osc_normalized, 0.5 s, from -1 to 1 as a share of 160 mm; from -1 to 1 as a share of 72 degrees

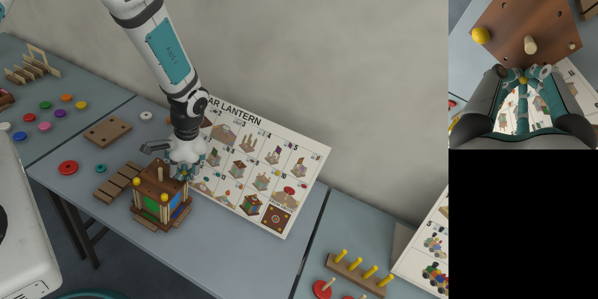R 495 81 142, 0 0 -100, 93 37 0, 13, tips 0 -14 146, 15 -3 145, 9 12 146, -8 11 146, -13 -4 145. Base. Camera 214 -346 755, 50 51 -70, 79 -59 13

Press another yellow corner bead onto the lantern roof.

[0.000, 0.000, 0.000, 0.000, 0.000, 0.000, 0.79, 0.000, -0.101, 0.048, 0.134, -0.034, 0.073, 0.085, 0.111, 0.074, -0.083, 0.102, 0.074, -0.129, -0.041, 0.074, 0.000, 0.000, 0.000]
